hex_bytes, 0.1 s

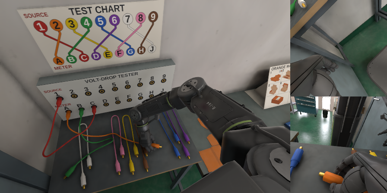R 46 695 303, 46 89 5, -16 14 -98, 15, tips 12 27 104, 20 54 105, 5 54 104, -8 34 51, -17 33 47. L -232 781 -112, 9 94 -34, 37 -34 -86, 81, tips 13 10 103, 18 -89 104, 3 -90 105, -11 -90 102, -24 -88 86. Base. Head -26 47. Camera 1574, 0 73 68, 100 0 0

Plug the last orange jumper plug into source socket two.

83C7E679F800800800FFE800800800800800800800800800800800800800800800800800800800800800000800800800800800800800800800800800800800800800800800800800800
